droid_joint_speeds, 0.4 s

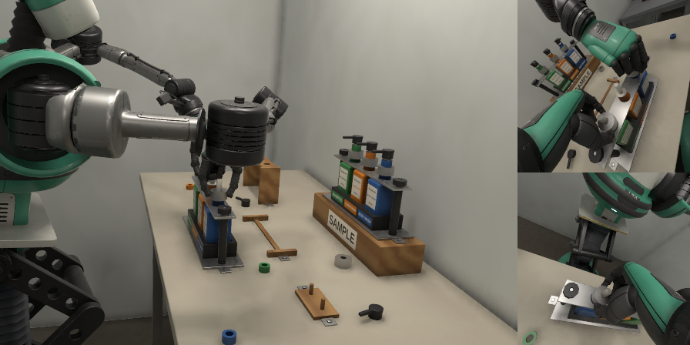R joints 95 31 -88 87 124 -101 -92, 414 -83 948, -5 -12 -99, -90 45 -1, 18, tips 14 23 124, 15 70 125, 6 43 69, -10 40 62, -21 39 56. L joints 126 51 -122 118 101 -36 11, 450 66 948, -10 -7 -99, -62 79 0, 19, tips 15 -23 124, 15 -71 125, 7 -44 71, -10 -40 63, -21 -39 57. Torso joints 231. Base. Camera -45 -1045 1293, 48 83 -27, 87 -49 6

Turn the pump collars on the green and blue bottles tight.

[-0.03, 0.61, 0.02, 0.56, -0.06, 0.97, 1.30, 0.96, 0.003, 0.006, 0.000, 0.001, -0.005, 0.000, 0.000, 0.000, -0.012, 0.000, 0.001, -0.007, -0.002, 0.001, -0.006, -0.90, -0.25, 0.99, -0.80, 0.89, -1.14, -2.31, 0.96, 0.001, -0.006, 0.000, 0.000, 0.003, 0.000, 0.000, 0.000, -0.011, 0.000, -0.001, -0.011, 0.000, -0.001, -0.007, -0.001, 0.000, 0.000, 0.000]
